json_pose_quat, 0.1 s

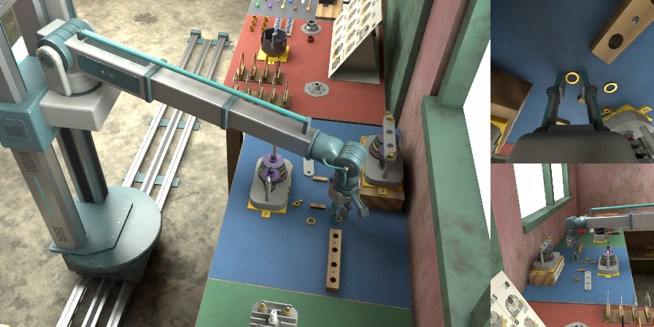R 899 -267 15, 0 0 -100, -81 -58 0, 24. Camera 788 -1183 1134, -12 69 -72, 99 17 0
{"arm": {"position": [0.899, -0.267, 0.015], "rotation": [0.002, 0.889, -0.458, -0.001], "gripper": 0.024}}

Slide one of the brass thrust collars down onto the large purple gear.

{"arm": {"position": [0.893, -0.264, 0.039], "rotation": [0.002, 0.889, -0.458, -0.002], "gripper": 0.010}}
